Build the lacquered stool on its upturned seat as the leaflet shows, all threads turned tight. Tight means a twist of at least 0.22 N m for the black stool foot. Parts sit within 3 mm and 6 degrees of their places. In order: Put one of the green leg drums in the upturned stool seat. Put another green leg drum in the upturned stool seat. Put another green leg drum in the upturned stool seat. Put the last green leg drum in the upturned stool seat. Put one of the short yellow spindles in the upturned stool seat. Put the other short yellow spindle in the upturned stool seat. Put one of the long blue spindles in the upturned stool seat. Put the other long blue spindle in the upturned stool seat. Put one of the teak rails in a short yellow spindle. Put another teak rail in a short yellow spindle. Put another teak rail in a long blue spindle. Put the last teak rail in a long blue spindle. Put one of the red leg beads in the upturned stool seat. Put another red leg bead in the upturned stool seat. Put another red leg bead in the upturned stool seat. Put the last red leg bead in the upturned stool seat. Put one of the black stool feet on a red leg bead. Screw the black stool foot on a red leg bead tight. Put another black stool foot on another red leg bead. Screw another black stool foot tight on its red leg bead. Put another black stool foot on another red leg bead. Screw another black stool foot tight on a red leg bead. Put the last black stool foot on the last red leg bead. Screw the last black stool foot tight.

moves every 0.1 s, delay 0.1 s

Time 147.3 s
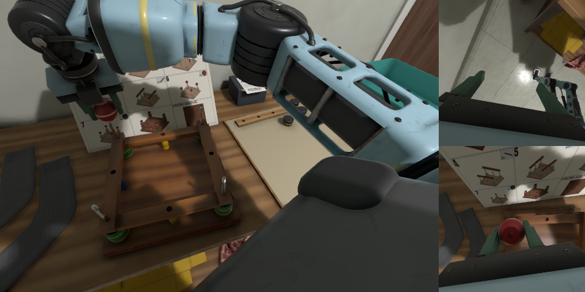C547 R434573345488595528592500540046e519529329 L365580179500600500579500562110e402557119 E461547

R497510502
R500510500
R500509500e502502501
R500506500e501498500
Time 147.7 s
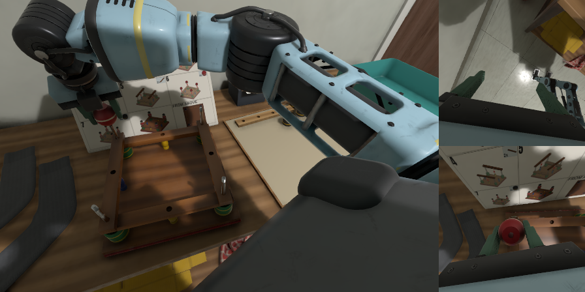C547 R432577346488595528592500540046e516531328 L365580179500600500579500562110e402557119 E461547

Re501500500
hold
hold
R500511500
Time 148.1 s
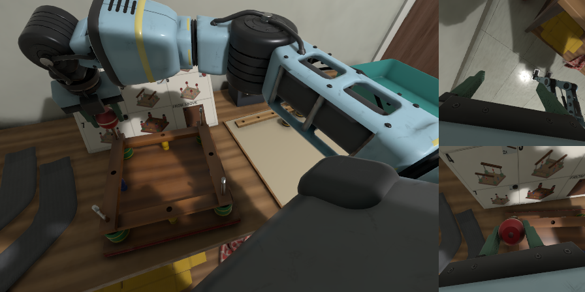C547 R432579346488595528592500540046e516532328 L365581179500600500579500562110e402557119 E461547

R500523500
R500527500
R500521501
R500515500
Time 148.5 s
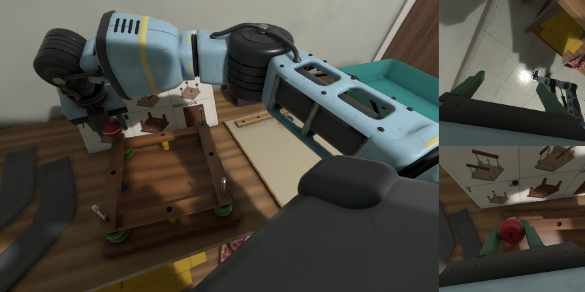C547 R432588346488595528592500540046e516536329 L365581179500600500579500562110e402557119 E461547

R500509500500500500516
R500504500
R500502500
hold
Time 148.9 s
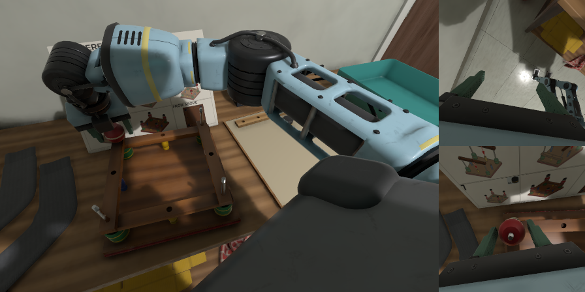C547 R432591346488595528592500540062e516538329 L365581179500600500579500562110e402557119 E461547

hold
hold
R501487500
R502473501
R508460503
